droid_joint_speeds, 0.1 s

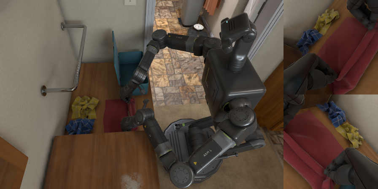R joints 82 39 -90 103 50 -65 57, 521 -112 41, -13 -4 -99, 96 26 -13, 0, tips 13 48 123, 23 47 125, 2 50 126, -13 47 121, -28 49 109. L joints 67 33 -73 105 42 -76 52, 509 79 41, -12 4 -99, -95 28 12, 0, tips 13 -49 124, 24 -52 126, 3 -48 125, -13 -47 122, -27 -49 109. Torso joints 199. Base. Camera 502 571 1021, -6 -60 -80, -100 5 3

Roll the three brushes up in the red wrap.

[-0.06, 0.01, 0.01, -0.04, -0.15, 0.13, 0.03, 1.00, 0.000, 0.000, 0.000, 0.000, 0.000, 0.000, 0.000, 0.000, 0.000, 0.000, 0.000, 0.000, 0.000, 0.000, 0.000, -0.07, 0.03, 0.01, 0.00, -0.13, 0.16, 0.02, 1.00, 0.000, 0.000, 0.000, 0.000, 0.000, 0.000, 0.000, 0.000, 0.000, 0.000, 0.000, 0.000, 0.000, 0.000, 0.000, 0.000, 0.000, 0.000, 0.00]
